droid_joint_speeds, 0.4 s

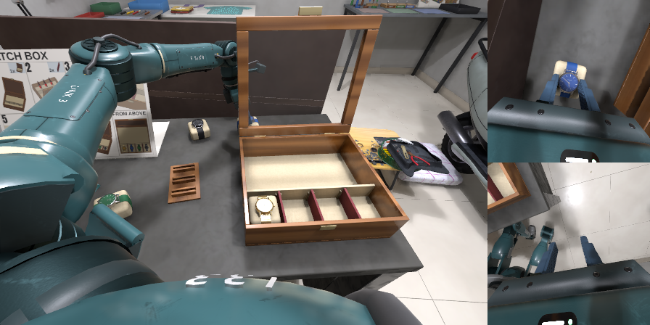R joints 108 60 -86 113 -75 104 26, 395 -265 201, 0 -1 -100, 48 -88 1, 45. L joints 96 45 -107 58 -68 68 -42, 617 346 55, 19 -22 -96, -77 -64 0, 38. Torso joints 253. Base. Head 32 45. Camera 99 43 434, 61 37 -70, 52 -85 0

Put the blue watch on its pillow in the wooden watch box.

[0.00, 0.00, 0.00, 0.00, 0.00, 0.00, 0.00, 0.59, 0.02, 0.02, 0.00, 0.02, 0.00, 0.02, 0.00, 0.72, 0.000, 0.000, 0.000, 0.000, 0.00, 0.00]
